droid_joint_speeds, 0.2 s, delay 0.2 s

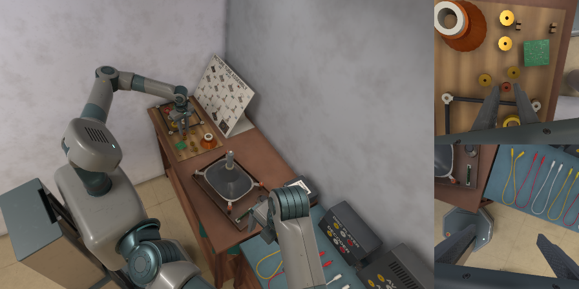R joints 124 76 -81 129 -55 115 -118, 348 -399 379, 0 0 -100, 0 -100 0, 128. L joints 93 60 -109 102 88 -74 -47, 575 407 43, 0 0 -100, -100 -2 0, 30. Torso joints 633. Base. Camera 54 -508 1144, 42 50 -76, 78 -63 2

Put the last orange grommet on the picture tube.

[0.00, 0.00, 0.00, 0.00, 0.00, 0.00, 0.00, 0.00, -0.09, -0.02, -0.02, -0.03, -0.05, 0.08, 0.00, 0.77, 0.000, 0.000, 0.000, 0.00]
